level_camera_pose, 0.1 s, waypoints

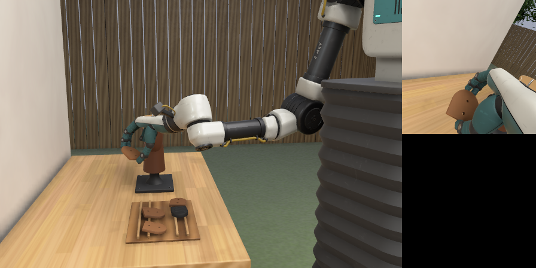R -185 258 1064, -50 86 9, -61 -42 67, 55, tips 15 12 124, 23 82 126, 6 81 125, -10 42 56, -22 41 51. Base. Camera 420, 0 20 98, 100 0 0
R454565516450586509439458567055t500500500i500500500m500500500r500500500l500500500 B500500500

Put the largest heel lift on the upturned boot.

R451554516441580507428444540041t501515498i499493500m500492498r500502499l501499501 B501500501
